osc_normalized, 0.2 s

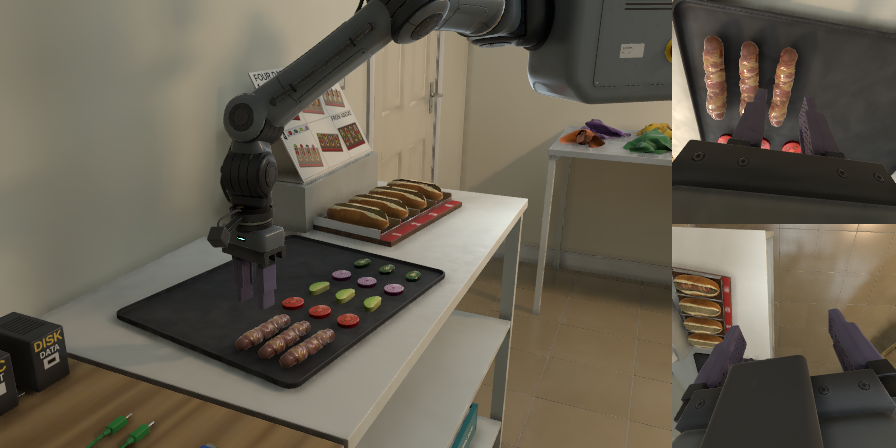R 391 -158 523, 0 0 -100, -50 -87 0, 94. L -132 741 87, 0 0 -100, 80 60 0, 37. Base. Camera -1075 874 529, 91 -26 -32, -28 -96 0

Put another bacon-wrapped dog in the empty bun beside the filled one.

[0.000, 0.000, 0.000, 0.000, 0.000, 0.000, -1.00, 0.026, -0.037, -0.114, 0.000, 0.000, 0.000, 0.21, 0.000, 0.000, 0.000]
